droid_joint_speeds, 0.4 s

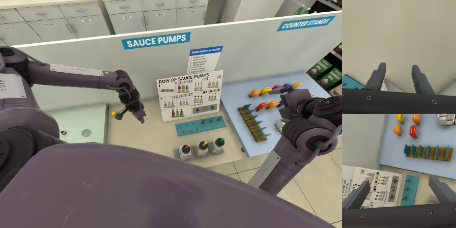R joints 6 -2 9 135 18 -101 23, 494 -289 1192, 64 0 -77, -58 -65 -49, 110. L joints 90 64 -123 110 -58 -11 -72, 383 302 944, 0 0 -100, 43 90 0, 48. Torso joints 889. Base. Camera 119 22 1583, 47 15 -87, 31 -95 0

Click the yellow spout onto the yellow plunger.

[0.00, 0.00, 0.00, 0.00, 0.00, 0.00, 0.00, 0.00, -0.12, 0.26, 0.01, -0.12, 0.12, -0.01, 0.33, 0.56, 0.000, 0.000, 0.000, 0.000]
